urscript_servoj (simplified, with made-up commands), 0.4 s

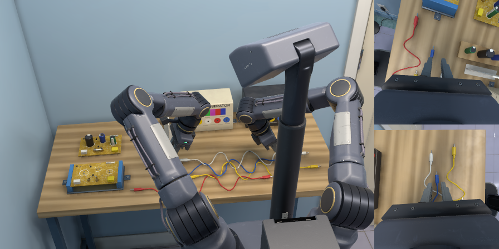R joints 5 65 43 88 -81 95 -30, 505 -130 58, 5 -52 -85, -99 -11 0, 22. L joints 15 47 33 94 -71 80 -30, 502 250 80, 0 44 -90, 99 14 7, 22. Torso joints 539. Base. Camera -735 232 1165, 79 -3 -61, -7 -100 -4
right: servoj([0.0837, 1.1277, 0.7539, 1.5312, -1.4148, 1.6571, -0.5179])
right: rq_move(204)
left: servoj([0.2544, 0.8289, 0.5787, 1.6448, -1.2458, 1.3981, -0.5306])
left: rq_move(204)
set_torso([0.539])
set_base([0.000, 0.000, 0.0000])

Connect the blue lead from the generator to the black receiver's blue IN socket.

left: servoj([0.2164, 0.8681, 0.5387, 1.6990, -1.3103, 1.4239, -0.5916])
set_base([0.000, 0.000, 0.0003])
